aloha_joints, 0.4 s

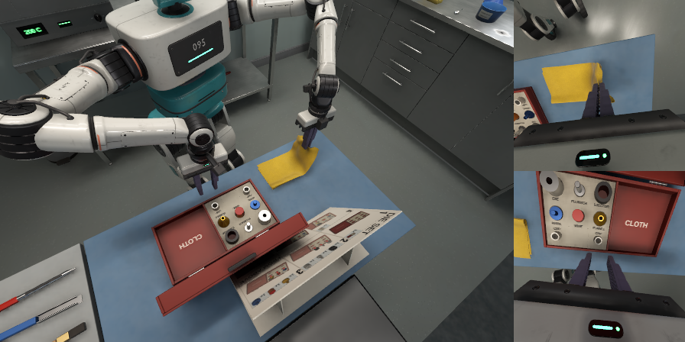R joints 118 49 -126 122 -82 74 -94, 372 -237 117, -3 -7 -100, -35 -93 8, 38. L joints 107 27 -122 88 -71 66 32, 505 147 91, -1 -4 -100, 34 94 -4, 3. Torso joints 365. Base. Camera 725 -428 783, -34 43 -83, 76 64 2
[1.864, 0.472, -2.136, 1.529, -1.234, 1.147, 0.560, 0.02, 2.058, 0.863, -2.196, 2.132, -1.432, 1.284, -1.638, 0.30, 0.365, 0.000, 0.000, 0.000]

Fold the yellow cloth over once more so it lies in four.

[1.868, 0.450, -2.137, 1.531, -1.224, 1.145, 0.579, 0.05, 2.059, 0.865, -2.196, 2.133, -1.431, 1.285, -1.640, 0.30, 0.364, 0.000, 0.000, 0.000]
